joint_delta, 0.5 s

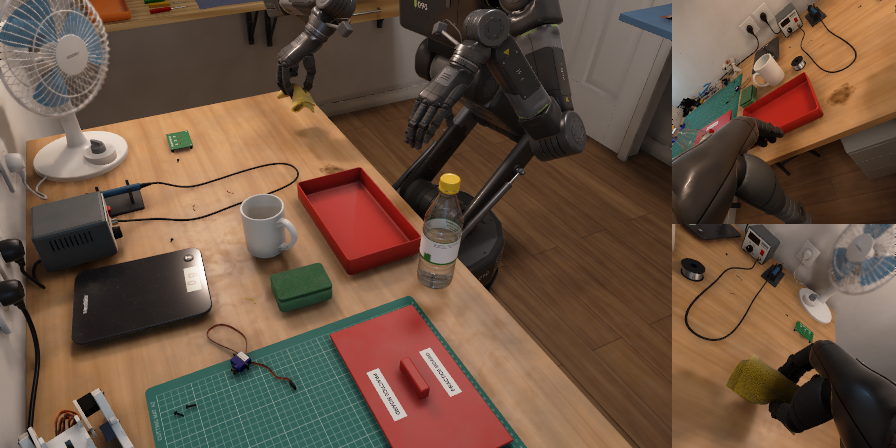R joints 80 24 -77 115 39 -107 93, 481 -59 113, 2 -1 -100, 96 -27 2, 15, tips 16 29 124, 24 59 125, 6 59 125, -9 41 64, -21 39 57. L joints 20 38 5 144 40 -112 29, 373 283 125, 0 0 -100, -100 0 0, 96, tips 15 12 123, 21 -106 124, 4 -106 125, -13 -107 122, -28 -104 102. Torso joints 211. Base. Camera 1116 942 677, -46 -62 -64, -80 60 0

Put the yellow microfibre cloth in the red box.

R500499500500500500500498t500501500i500499500m500499500r499500501l500500501 L499500501500501501499500 B518570510
